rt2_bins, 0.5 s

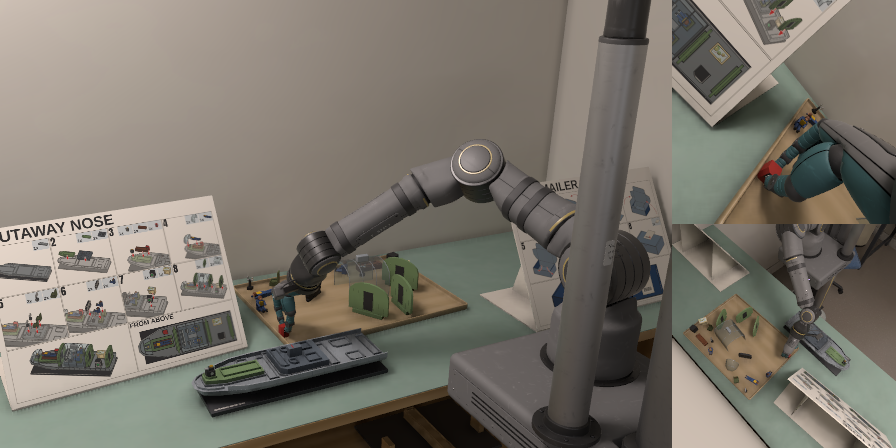R 523 325 30, 1 -1 -100, 100 10 1, 3, tips 13 27 105, 13 49 106, 6 37 61. Base. Camera -669 817 710, 84 -42 -34, -44 -90 2

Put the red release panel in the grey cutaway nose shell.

0 111 148 154 128 128 124 255 128 129 128 128 126 128 128 128 126 128 128 128
